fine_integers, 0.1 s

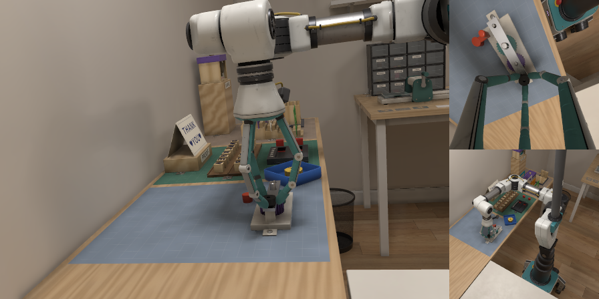R 440 152 53, -1 1 -100, -56 83 2, 20, tips 0 -17 199, 15 7 199, -12 10 199. Camera 339 811 311, 24 -94 -23, -97 -22 -12
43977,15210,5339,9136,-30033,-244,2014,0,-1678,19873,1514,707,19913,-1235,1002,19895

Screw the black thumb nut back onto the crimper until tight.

43988,15235,5360,3648,-31200,-263,494,0,-397,19480,-615,631,19217,-336,-798,19295
